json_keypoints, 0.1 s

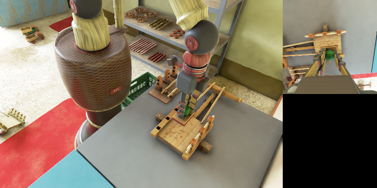R 592 50 159, 0 1 -100, 13 -99 -1, 28. Base. Camera 856 -344 689, -56 43 -71, 61 79 0
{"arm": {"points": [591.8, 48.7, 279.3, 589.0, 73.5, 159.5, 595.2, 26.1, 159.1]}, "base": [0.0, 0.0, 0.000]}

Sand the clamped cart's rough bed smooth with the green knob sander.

{"arm": {"points": [577.4, 23.7, 241.5, 575.8, 33.6, 121.5, 579.4, 13.9, 121.5]}}
